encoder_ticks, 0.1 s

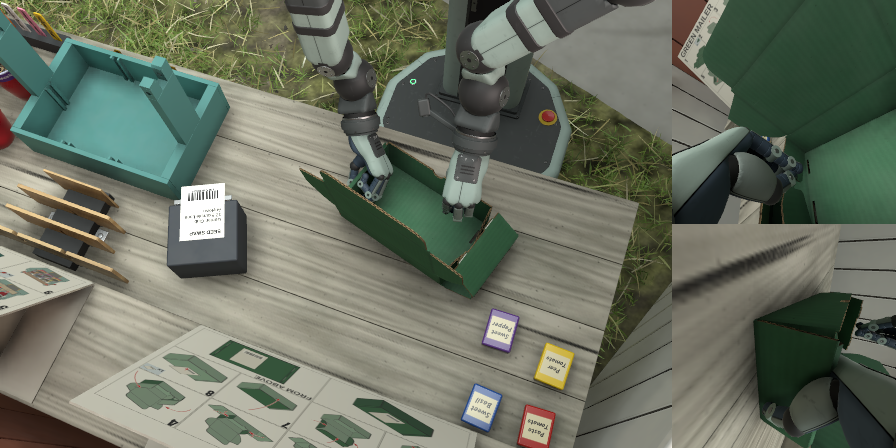R joints 116 -1 9 118 -18 49 -97, 497 -92 21, 65 -27 -71, 30 95 -9, 8, tips 14 26 103, 18 46 105, 3 46 105, -10 40 52. L joints 125 2 42 116 54 27 26, 505 75 102, 13 1 -99, -98 -13 -13, 0, tips 12 -39 101, 22 -40 105, 3 -39 104, -8 -35 51. Torso joints 675. Base. Camera 920 149 1111, -30 -22 -93, -36 93 -10
3366,2033,2153,3394,1841,2607,945,8,14,26,103,18,46,105,3,46,105,-10,40,52,3467,2069,2531,3368,2660,2353,2338,0,12,-39,101,22,-40,105,3,-39,104,-8,-35,51,675,0,0,2048

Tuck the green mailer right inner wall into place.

3355,2030,2150,3391,1834,2622,935,0,13,30,103,18,45,105,3,46,105,-9,39,51,3467,2069,2530,3369,2659,2354,2337,0,10,-38,101,23,-42,105,3,-42,106,-8,-35,51,675,0,0,2048
